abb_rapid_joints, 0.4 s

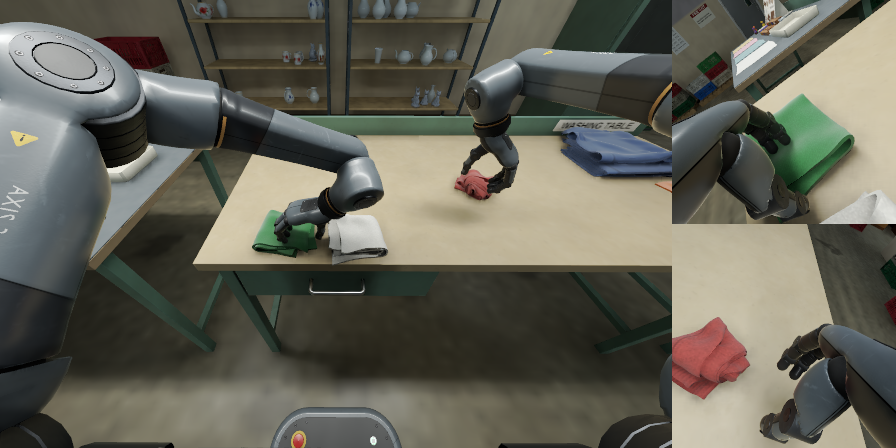R joints 108 66 -112 63 -84 94 -48, 637 -376 910, 24 10 -96, -44 -88 -20, 55, tips 17 11 124, 27 82 125, 6 82 125, -16 82 121. L joints 114 33 -111 88 -85 99 -27, 513 82 827, 11 13 -99, -11 -98 -14, 60, tips 17 -8 124, 27 -85 125, 6 -85 124, -16 -85 121. Torso joints 480. Base. Head 0 45. Camera 131 0 1237, 71 0 -71, 0 -100 0
T_ROB_R: MoveAbsJ [107.8,65.9,-112.0,63.3,-84.3,93.6,-48.0], vmax, fine, tool0;
T_ROB_R: g_MoveTo 54.5;
T_ROB_R: Set_thumb [17.0,11.2,123.6];
T_ROB_R: Set_index [26.8,82.4,124.7];
T_ROB_R: Set_middle [5.6,82.0,124.5];
T_ROB_R: Set_ring [-15.7,82.2,121.1];
T_ROB_L: MoveAbsJ [114.2,33.3,-110.8,88.4,-85.3,99.5,-27.4], vmax, fine, tool0;
T_ROB_L: g_MoveTo 60.0;
T_ROB_L: Set_thumb [16.7,-8.2,124.1];
T_ROB_L: Set_index [27.0,-84.6,125.1];
T_ROB_L: Set_middle [5.6,-84.8,124.3];
T_ROB_L: Set_ring [-16.0,-85.1,121.1];
Set_torso [480.2];
Set_base [0.0,0.0,0.0];
Set_head [0.1,45.1];

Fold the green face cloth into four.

T_ROB_R: MoveAbsJ [107.8,65.7,-112.0,63.0,-84.3,93.6,-48.1], vmax, fine, tool0;
T_ROB_R: Set_thumb [16.7,10.8,123.8];
T_ROB_R: Set_index [26.5,83.2,124.3];
T_ROB_R: Set_middle [5.6,81.9,124.6];
T_ROB_R: Set_ring [-15.9,81.7,121.0];
T_ROB_L: MoveAbsJ [113.3,33.4,-110.8,88.2,-85.5,98.4,-27.2], vmax, fine, tool0;
T_ROB_L: g_MoveTo 60.1;
T_ROB_L: Set_thumb [16.8,-8.1,124.1];
T_ROB_L: Set_index [27.0,-84.9,124.1];
T_ROB_L: Set_middle [5.6,-85.0,124.3];
T_ROB_L: Set_ring [-15.8,-84.9,121.1];
